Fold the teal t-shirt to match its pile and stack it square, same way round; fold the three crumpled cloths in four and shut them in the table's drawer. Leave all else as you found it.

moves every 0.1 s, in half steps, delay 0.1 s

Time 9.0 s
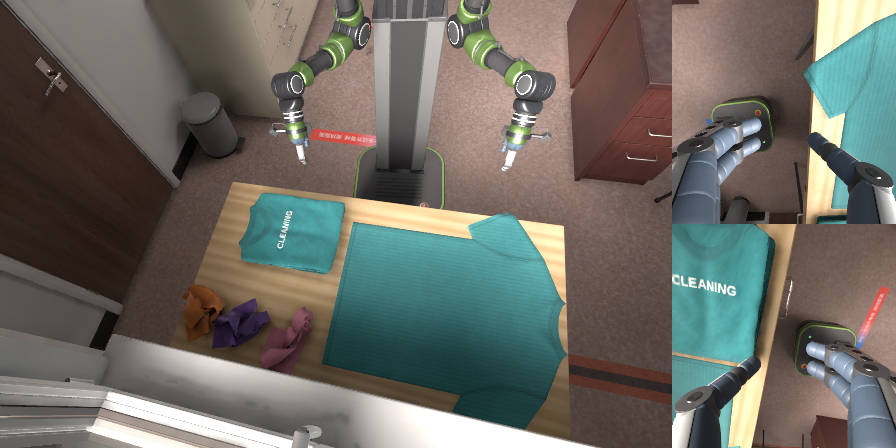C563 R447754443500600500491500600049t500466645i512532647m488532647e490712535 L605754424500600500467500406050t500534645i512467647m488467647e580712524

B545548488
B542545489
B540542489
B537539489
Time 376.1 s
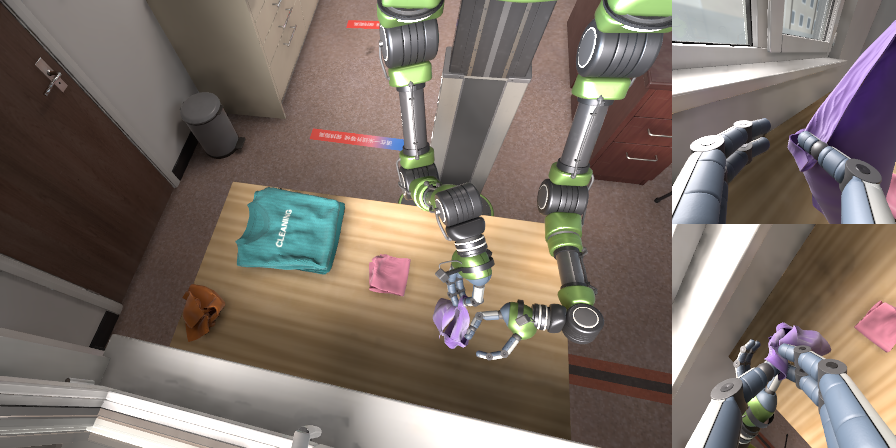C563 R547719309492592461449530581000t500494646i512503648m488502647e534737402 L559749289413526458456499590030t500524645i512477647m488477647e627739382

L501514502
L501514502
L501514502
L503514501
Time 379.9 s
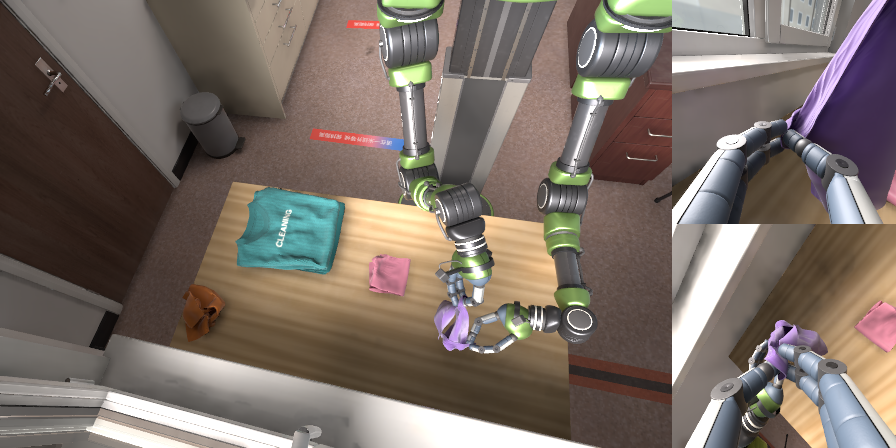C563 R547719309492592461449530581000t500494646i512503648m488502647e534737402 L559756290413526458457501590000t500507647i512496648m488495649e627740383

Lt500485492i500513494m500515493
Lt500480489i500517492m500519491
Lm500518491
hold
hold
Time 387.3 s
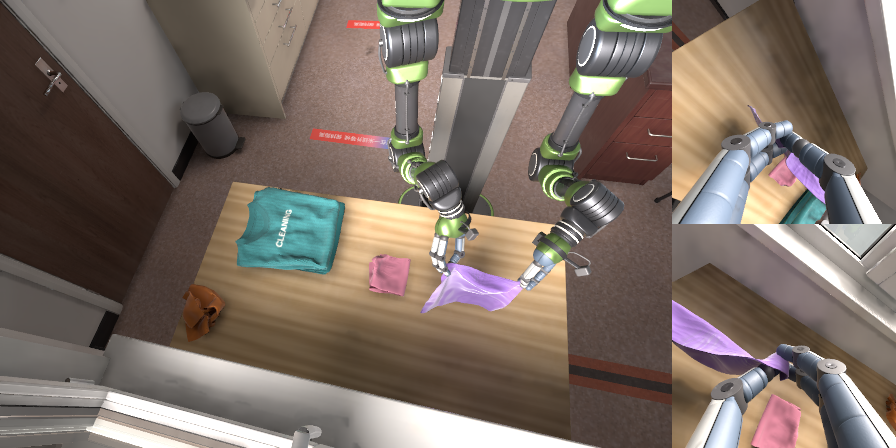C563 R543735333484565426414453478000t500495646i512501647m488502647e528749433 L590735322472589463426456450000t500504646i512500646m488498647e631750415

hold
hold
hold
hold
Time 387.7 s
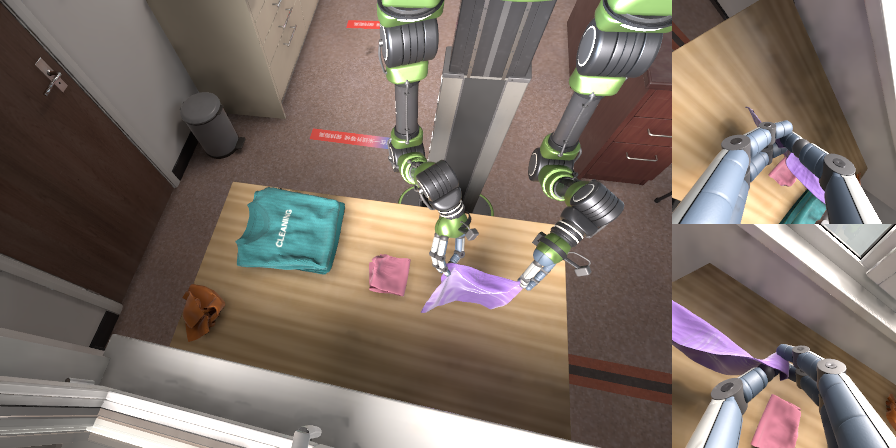C563 R543735333484565426414453478000t500495646i512501647m488502647e528749433 L590735322472589463426456450000t500504646i512500646m488498647e631750415

hold
hold
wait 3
R499498503t500517491 L503500501t500483491i500511494m500514493
R495498504t500516492i500488494m500488494 L505500503t500485492i500510495m500513494
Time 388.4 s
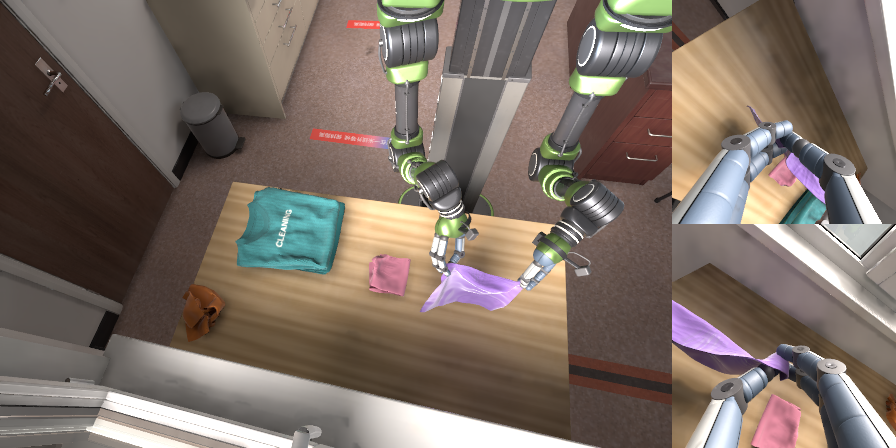C563 R543735333484565426414453478000t500495646i512501647m488502647e528749433 L590735322472589463426456450000t500504646i512500646m488498647e631750415

R490500503498500501500t500515493 L509500501t500486493m500512494
R489500504t500514493i500489494m500489494 L513500500t500487493i500509495
R487500504m500489495 L514500498m500511494
R487498504t500513494i500490495m500490495 L514500498t500487494i500508496m500511495
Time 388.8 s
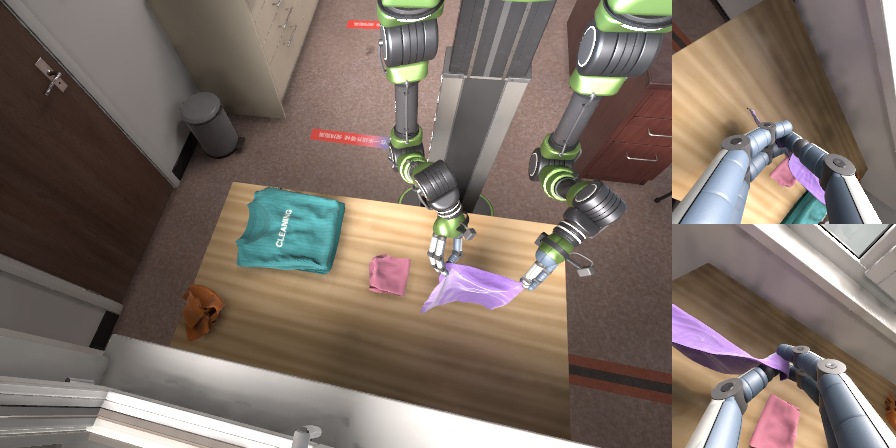C563 R542735333484564425415453478000t500495646i512501647m488503647e528749434 L592735322472589463426455450000t500504646i512500646m488498647e632750416

R489498505 L512500498t500488494
R491498505 L511500501
hold
Rt500512494
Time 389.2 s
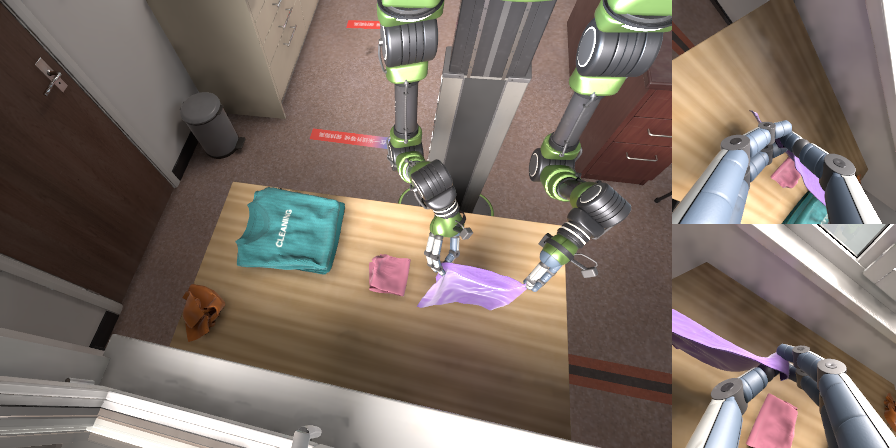C563 R540735333484564425415453478000t500495646i512501647m488503647e527749434 L594735321472589463426455450000t500504646i512499646m488498647e632750415

Lm500510495
hold
hold
hold
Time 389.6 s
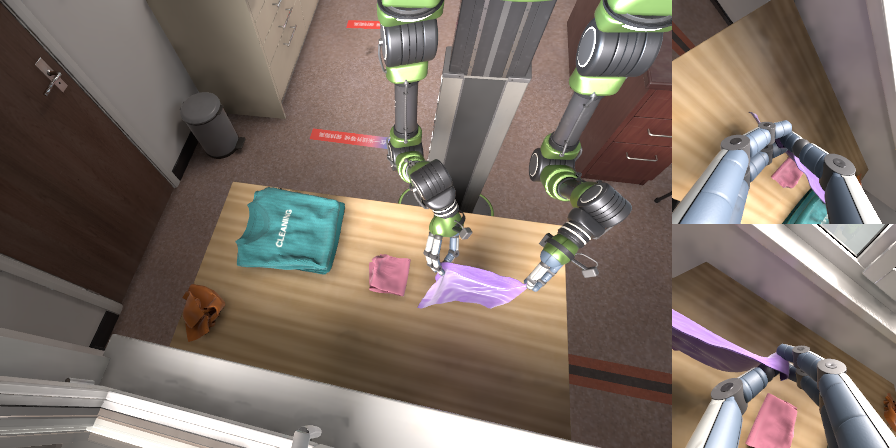C563 R540735334484564425415453478000t500494646i512501647m488503647e527749434 L594735322472589463426455450000t500504646i512499646m488498647e632750416

hold
hold
B498505500
B495516500
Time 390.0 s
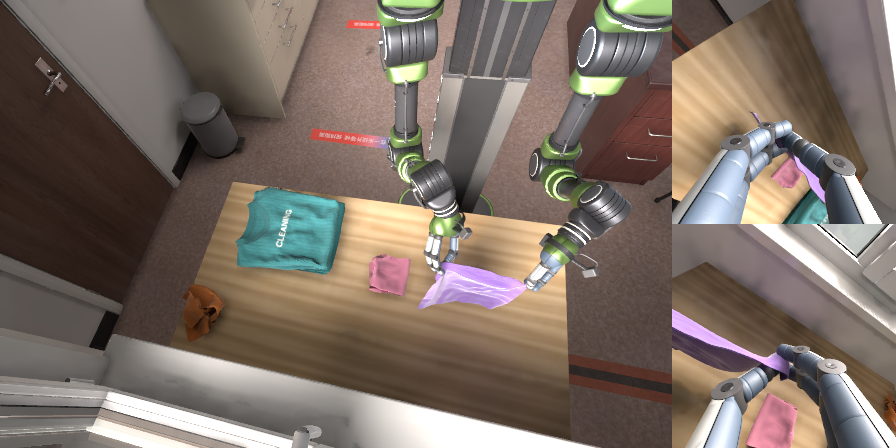C563 R540735334484564425415453478000t500494646i512501647m488503647e527749434 L594735322472589463426456450000t500504646i512499646m488498647e632750416

B491530499
B488543499
B484554500
B482561500
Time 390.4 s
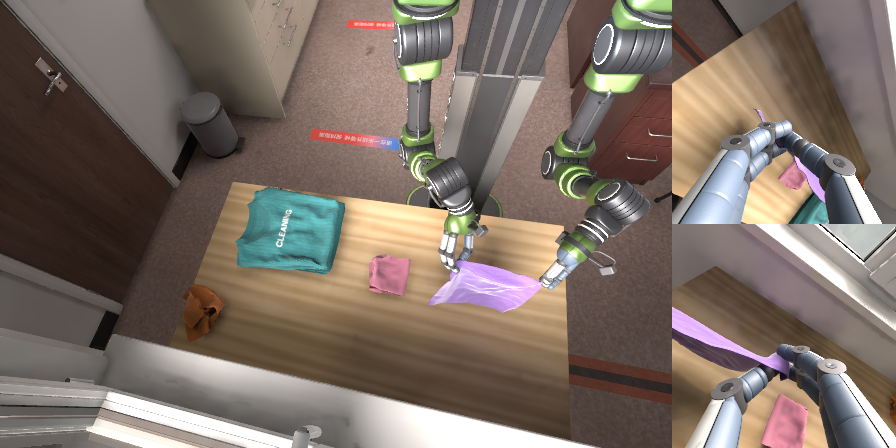C563 R552735335484564425414453478000t500494646i512501647m488503647e538749435 L606735323472589463425456450000t500504646i512499646m488498647e643750416

B482563499
Ri500491495 B483560499
L494498500 B484555499
B486547500
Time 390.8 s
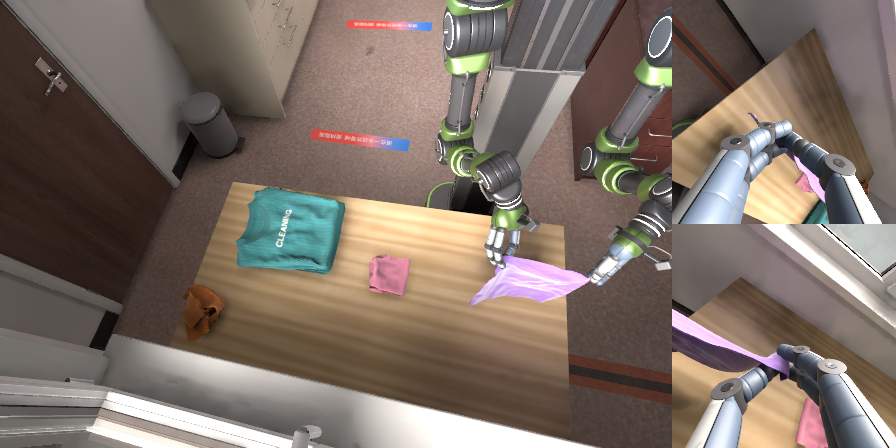C563 R580735336483564425415453478000t500495646i512501647m488503647e564749437 L634735324471588463426455450000t500504646i512499646m488498647e669750418

R492500502 B489536500
B493523500
hold
hold
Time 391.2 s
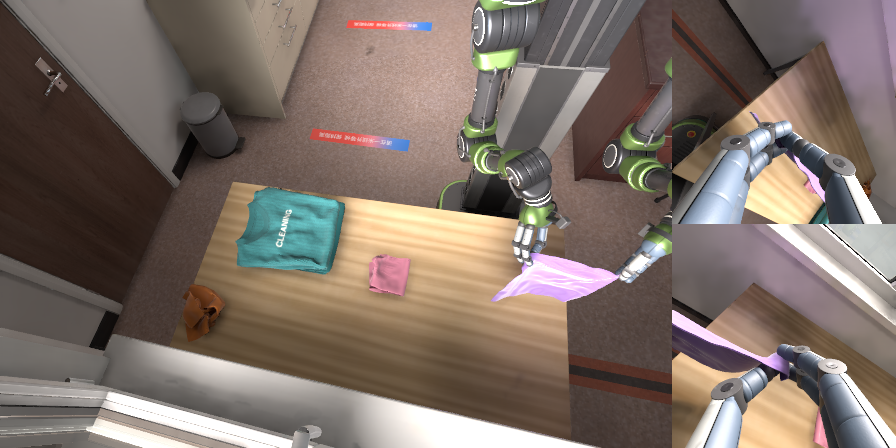C563 R594735337483564425415452479000t500495645i512501647m488503647e580749438 L648735325471588463426455451000t500504646i512499646m488498647e685750419

hold
hold
hold
hold
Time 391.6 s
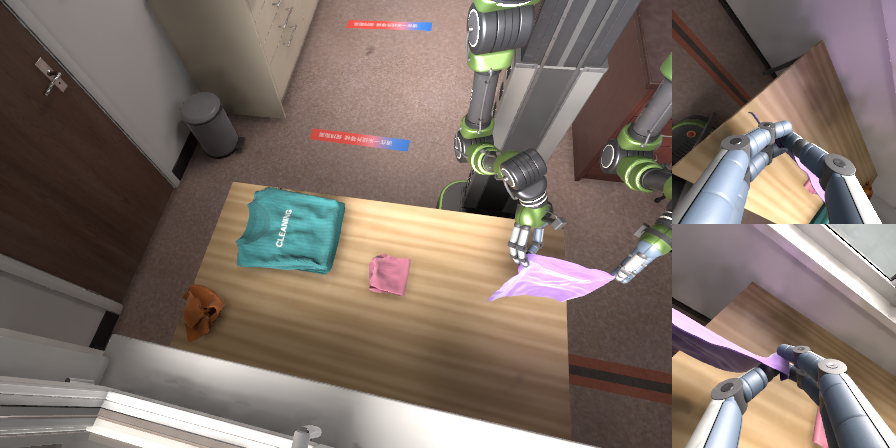C563 R592735337483564425414453479000t500495645i512501647m488503647e581749438 L646735325472589463425456451000t500504646i512499646m488498647e685750419

hold
hold
hold
hold
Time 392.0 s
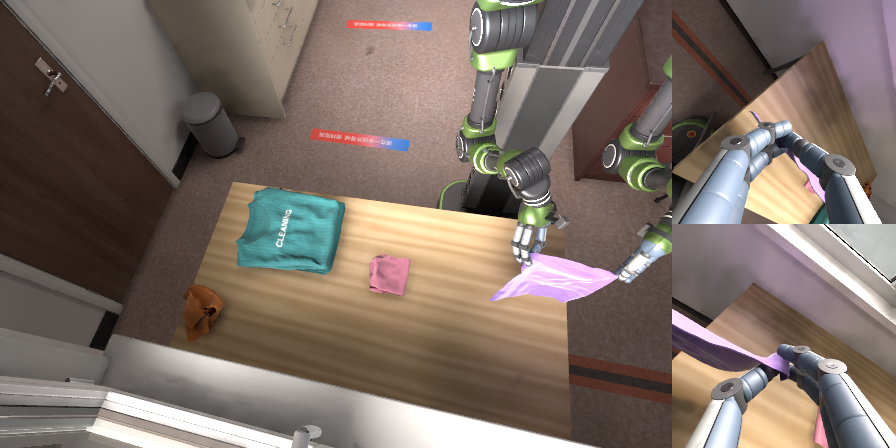C563 R593735337483564425415453478000t500495645i512501647m488503647e581749438 L647735325471589463425455451000t500504646i512499646m488498647e685750419

hold
hold
hold
R503500510498500501500 L503500510498500501500
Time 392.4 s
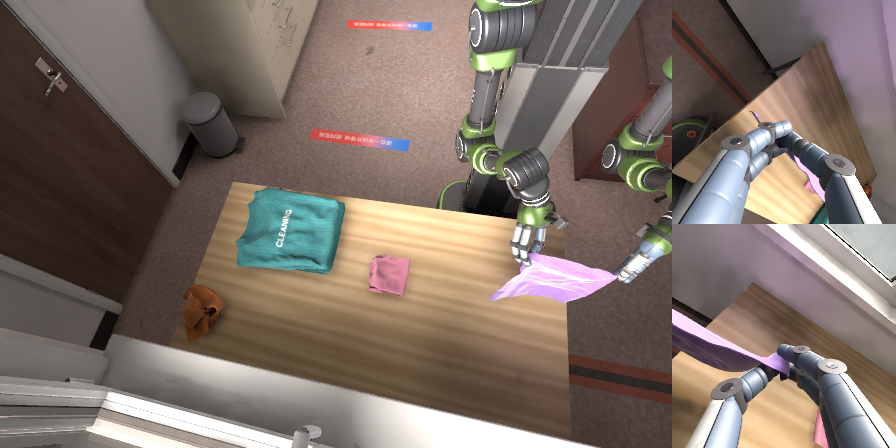C563 R593735337483564425414453479000t500495645i512501647m488503647e581749438 L647735325471589463425456451000t500504646i512499646m488498647e685750419

R503504516496500501500 L505502515
R507508527493498504500 L508506527494500502500
R509510535489498506500 L511508536494498502500
R511510541487496506500 L513510542492498502500
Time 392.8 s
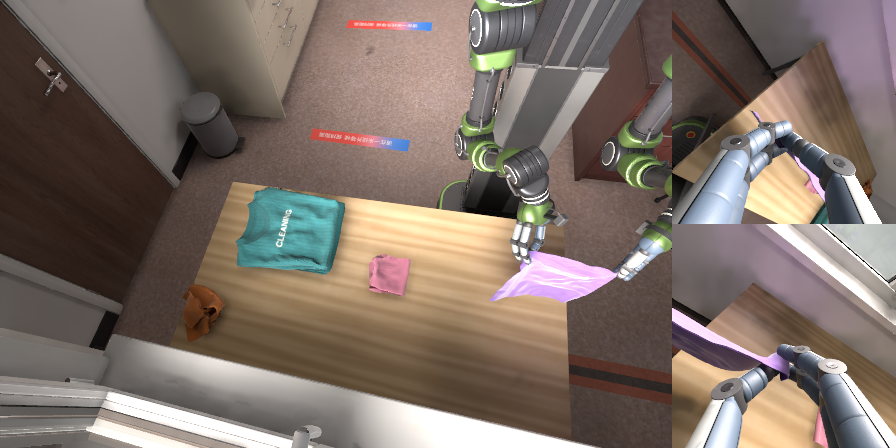C563 R593736340483562424415451479000t500495645i512501647m488503647e581750442 L648736327471588462426454451000t500504646i512499646m488498647e686750422

R511510543487498504500 L514512544492498502500
R511512543487498504500 L513512542492498501500
R511514541489498506500 L513514540492498502500
R509520535491498505500 L511518534494500502500
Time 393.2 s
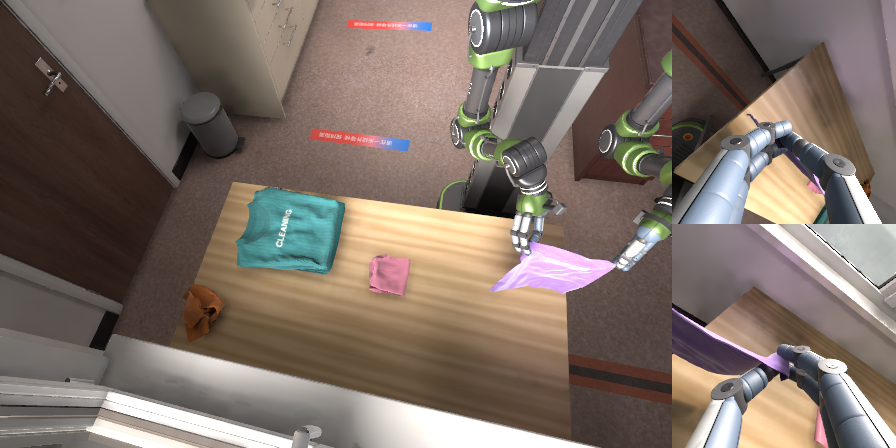C563 R595738346482556419417447482000t500495645i512501647m488503647e579751453 L650738334471586458427451453000t500504646i512499646m488498647e687751433

R507526527 L509526529496500501500
R504534520496498501500 L505534522
R503538516 L504538518
R503540516 L503540516
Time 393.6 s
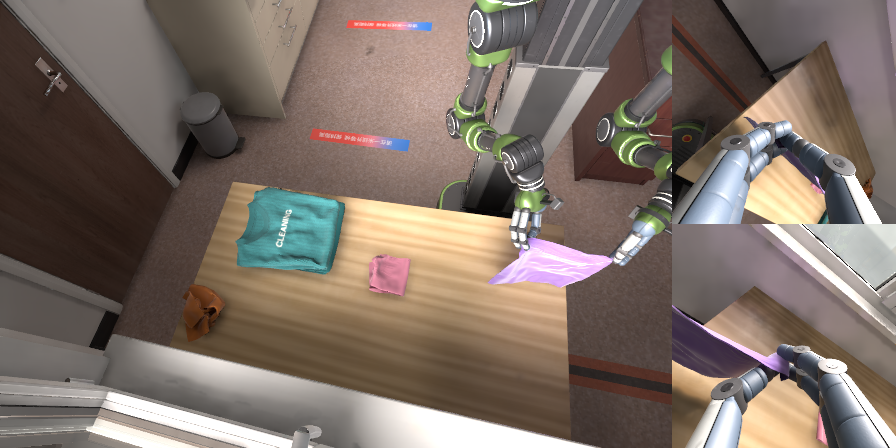C563 R596742351482553417418445483000t500495645i512501647m488503647e577750463 L651742338470585456427450454000t500504646i512499646m488498647e688750443

R502540514 L502540514
R502534506 L502534506
R499528496502500499500 L498528494
R496518480504500499500 L496520480502500499500
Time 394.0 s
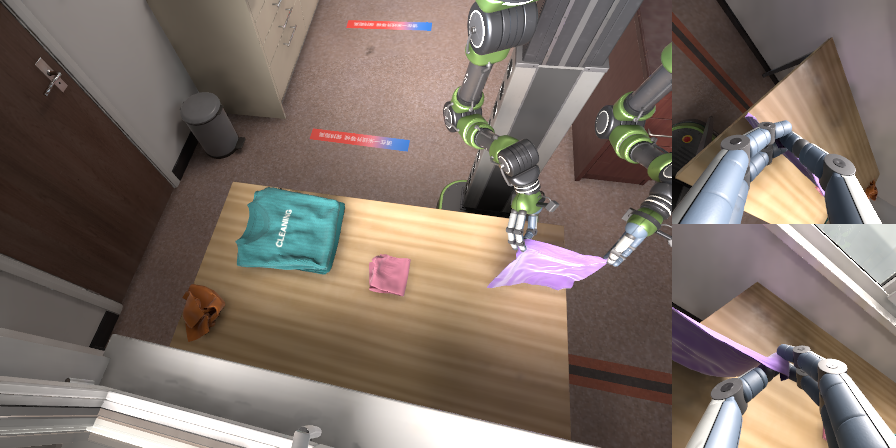C563 R597749352482553417418445483000t500495645i512501647m488503647e576749470 L651749340470585456427450454000t500504646i512499646m488498647e689749449

R492512469506500498500 L494514468
R492508461506500498500 L492508461504500499500
R491508459506500498500 L491506459
R491506459506500498500 L491506459
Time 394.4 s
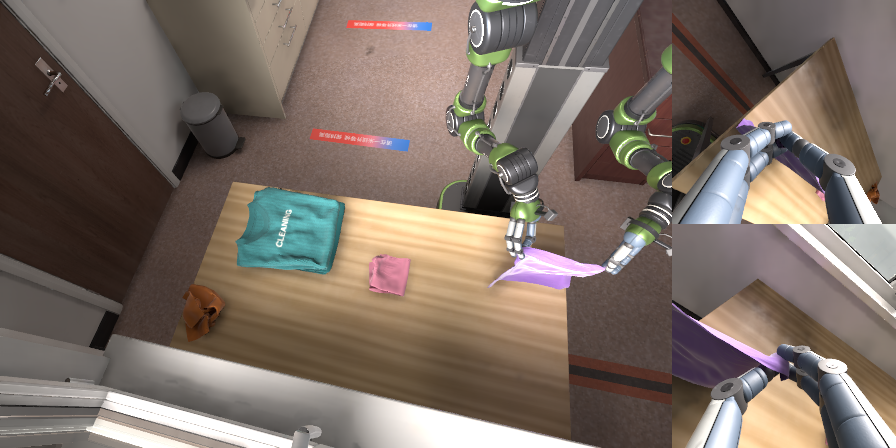C563 R596751347483555419418447481000t500495645i512501647m488503647e577750466 L650751335470585457427451453000t500504646i512499646m488498647e689749445

R492506461506500500500 L492506461502500499500
R490504461506500500500 L492504461502500499500
R492504461506500500500 L490504461504500499500
R489504459506500498500 L490506461
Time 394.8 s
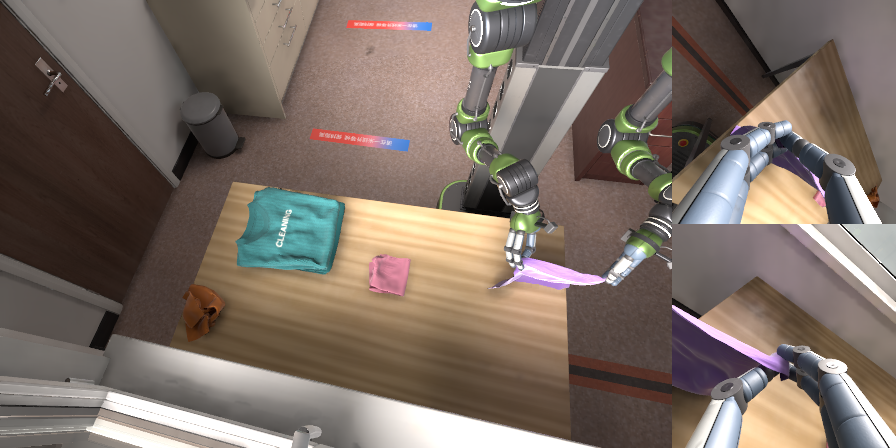C563 R594753340483559421417448479000t500495645i512501647m488503647e579751457 L649752328471586458427452452000t500504646i512499646m488498647e688750437

R491506459506500498500 L489506459504500499500
R492506461506500498500 L492506461504502499500
R492504461 L492506461504502499500
R490504461506500498500 L492504461504500499500
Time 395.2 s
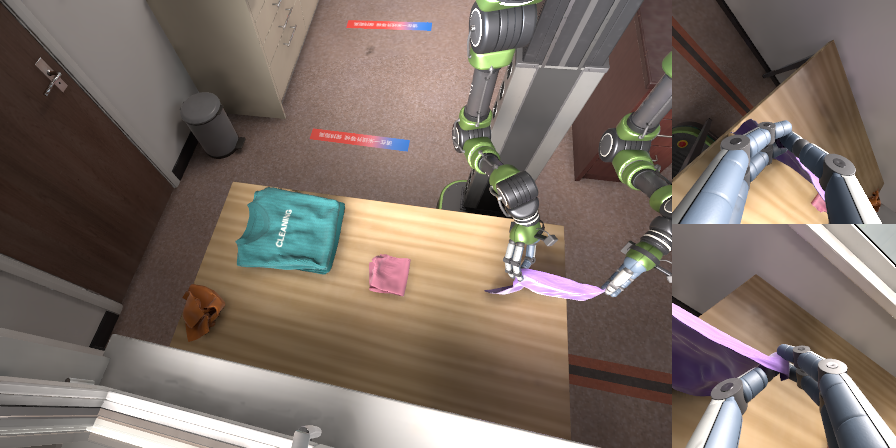C563 R593754333483561423417449478000t500495645i512501647m488503647e580750449 L647754321471587461426454451000t500504646i512499646m488498647e687751429

R490504461 L492504461504500499500
R492504467506500498500 L492504467
R494504475 L494502475502500499500
R496502487 L496500487
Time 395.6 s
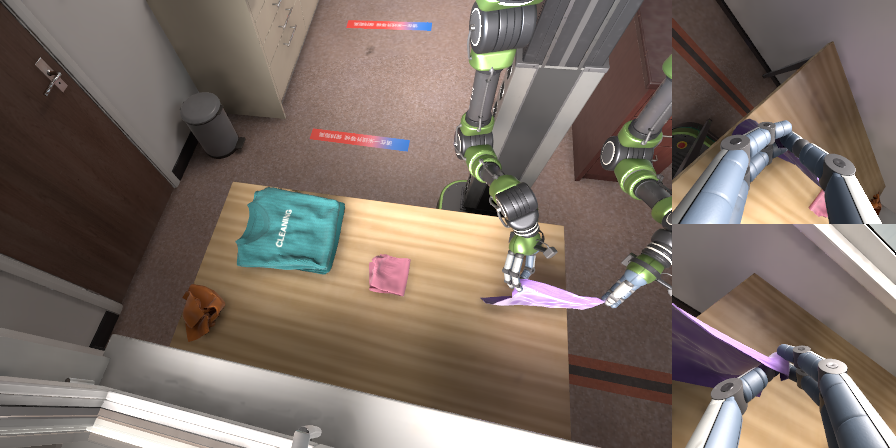C563 R591755326484564425416451476000t500495645i512501647m488503647e580750442 L646755314472588463425455451000t500504646i512499646m488498647e686750422

R498498494 L498500494
hold
R501498502 L501498502
hold
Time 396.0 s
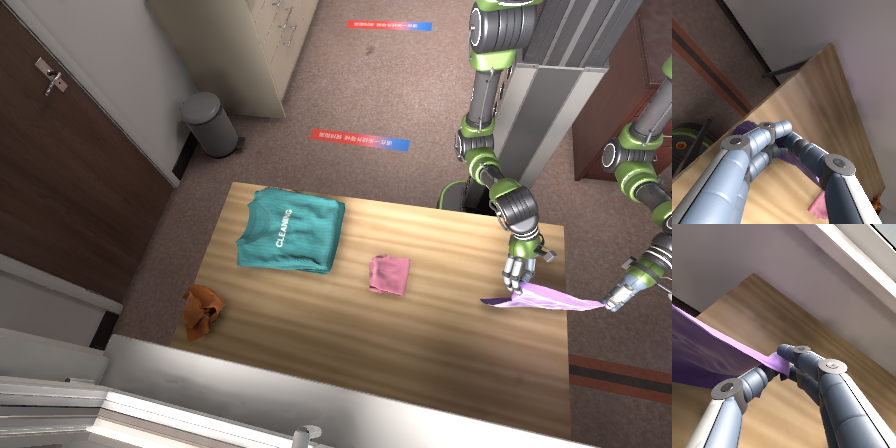C563 R591755325484564425416451476000t500495645i512501647m488503647e580749439 L646755313472589463426455450000t500504646i512499646m488498647e685750420

hold
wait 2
R501500502 L501498502
R503500501
hold
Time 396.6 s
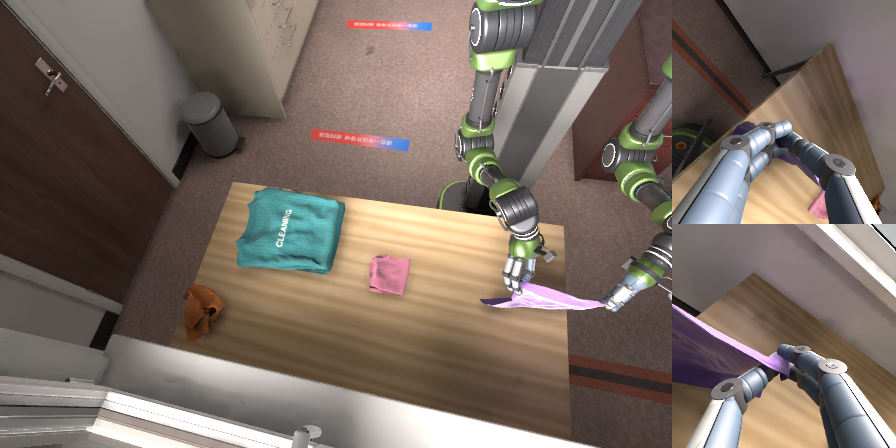C563 R591755325484564425416451476000t500495645i512501647m488503647e580749439 L646755313472588463426455450000t500504646i512499646m488498647e685750420

R501498502
L501498502
hold
hold
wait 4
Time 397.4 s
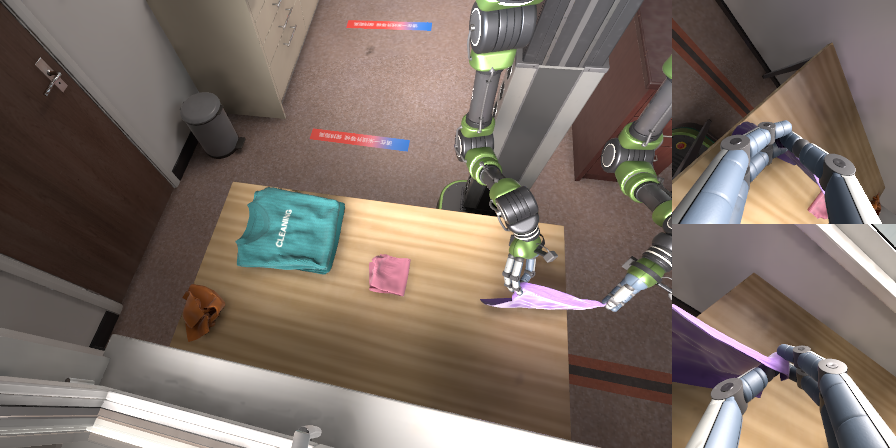C563 R591755325484564425416451476000t500495645i512501647m488503647e580749439 L646755313472588463426455450000t500504646i512499646m488498647e685750420

R501494504 L501492504
R504490507498500501500 L502484508
R505484509 L505472509
R506478513496500501500 L506462513498500501500
R506474513494500502500 L506456513
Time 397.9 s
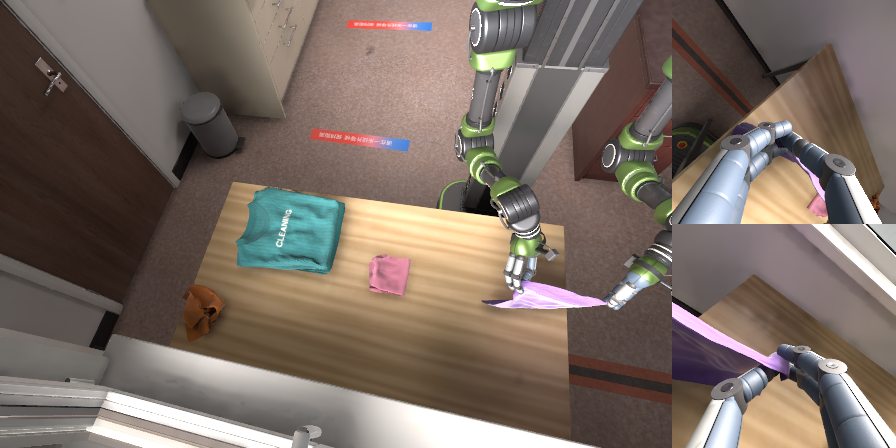C563 R592754326484564425416451476000t500495645i512501647m488503647e580750440 L646752314472588463426455450000t500504646i512499646m488498647e685750420

R507474515494500502500 L507454515
R509474514494500502500 L506454513498500501500
R509474514 L506454513
R509474514496500501500 L506454513497500503500
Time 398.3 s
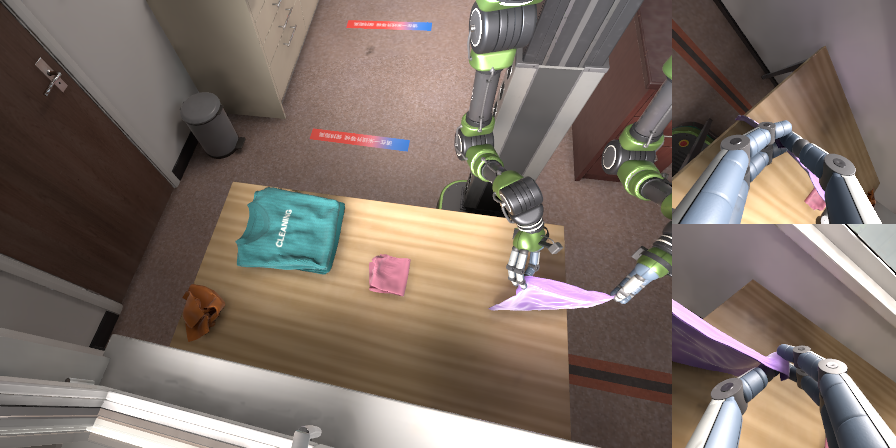C563 R593749328483561423417449478000t500495645i512501647m488503647e580750441 L647745315471588462426455451000t500504646i512499646m488498647e685750418

R507474515494500502500 L507456517
R507480521494500502500 L507464523496500501500
R508484531494500502500 L508476531
R508490539494500502500 L508486539496500501500
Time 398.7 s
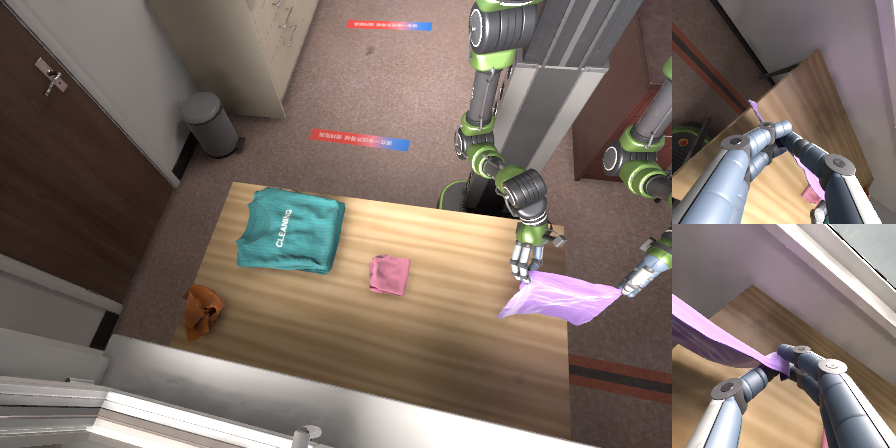C563 R594746330483559421417448479000t500495645i512501647m488503647e581750442 L649738318471587460426453452000t500504646i512499646m488498647e685750417

R510492545494500502500 L510492545496500501500
R511494547494500502500 L511494547496500501500
R511496547494500500500 L511494547496498501500
R511496547492500501500 L509494548496498501500
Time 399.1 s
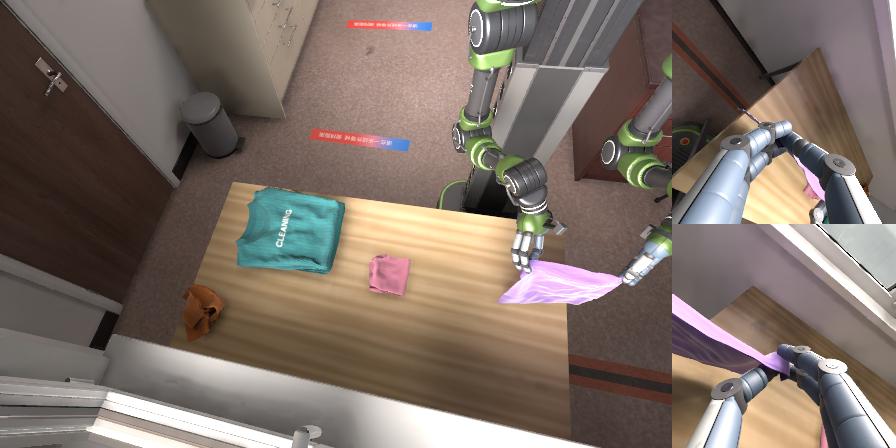C563 R596744337482556419418446481000t500495645i512501647m488503647e580750449 L650737325470586458426452453000t500504646i512499646m488498647e686750423

R508498546 L508496546496500501500
R508506544494500502500 L508506544496500501500
R508514539 L508516539
R508526537 L508526537
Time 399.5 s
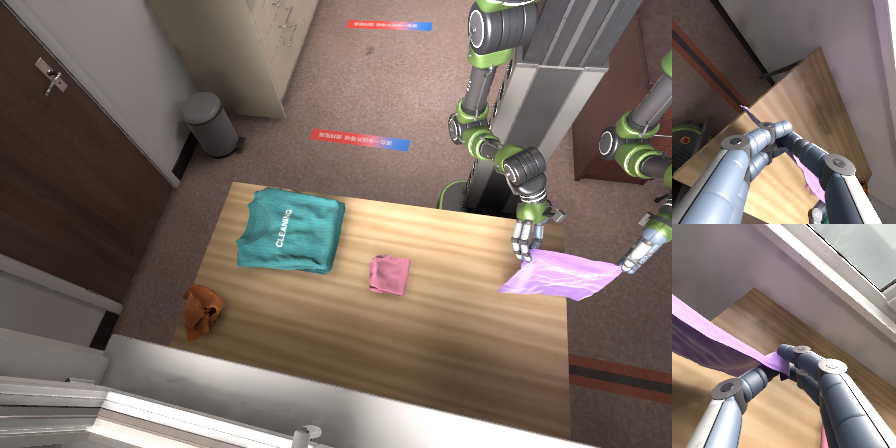C563 R597745344482553417418445483000t500495645i512501647m488503647e578751458 L652737332470585456427450453000t500504645i512499646m488498647e687751432

R506528534 L508528533
R504528520502500499500 L505528522
R501524504504500499500 L502524506502500499500
R497520484506500498500 L495522485
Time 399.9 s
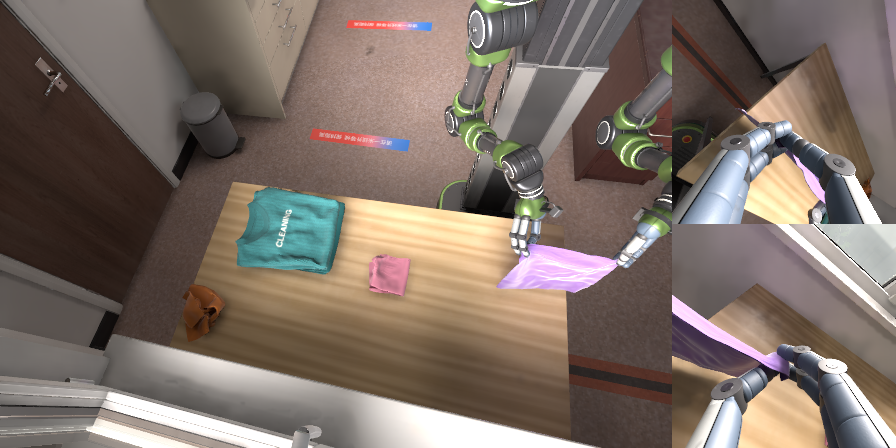C563 R598749349482553417418445483000t500495645i512501647m488503647e576750466 L653741337470585456427450453000t500504645i512499646m488498647e688750441

R493516471506500498500 L493518471504500499500
R490514461508500499500 L492516461504500499500
R491512459 L491514459
R491512459508500499500 L491512459504500499500
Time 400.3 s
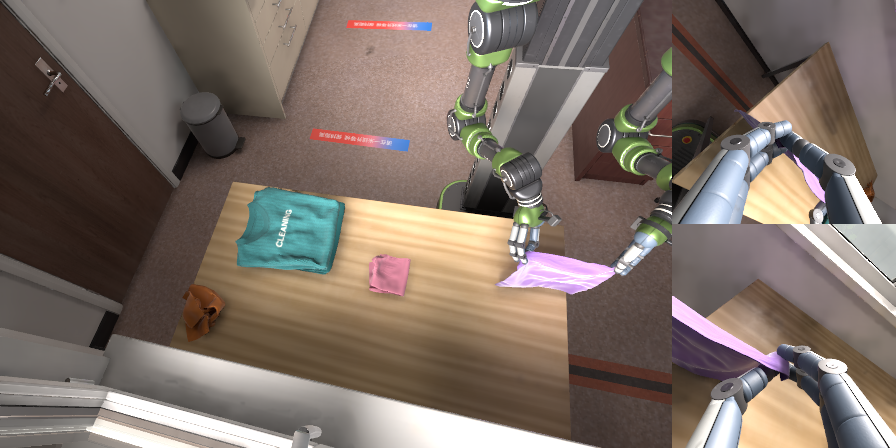C563 R597752344482557419417447481000t500495645i512501647m488503647e578750462 L652745332470586458427451452000t500504645i512499646m488498647e688750438

R491510459506500498500 L489510459
R491508459506500498500 L489510459504502499500
R489508459506500498500 L491508457504502499500
R489506457506500498500 L491506457
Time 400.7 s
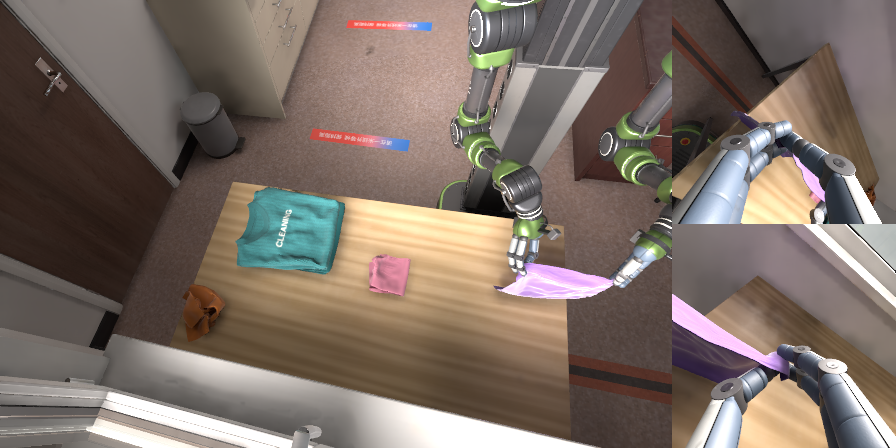C563 R596754337482560422417448479000t500495645i512501647m488503647e579751454 L650747325470587460426453452000t500504646i512499646m488498647e687751431

R491504457506500498500 L491506457504500499500
R491506457506500498500 L491508459504500499500
R492506461506500500500 L491506459504500499500
R491504465 L492506467
